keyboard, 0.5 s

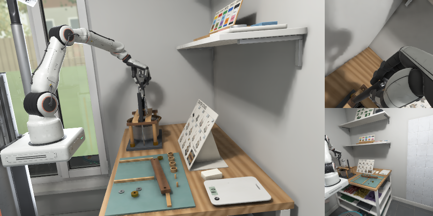R -157 195 1680, 3 100 1, 96 -4 28, 8, tips 23 51 176, 35 81 178, 10 81 178, -14 61 80, -31 59 72. Base. Camera 554, -2 21 98, 100 8 0

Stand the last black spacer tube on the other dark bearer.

> f30 x8
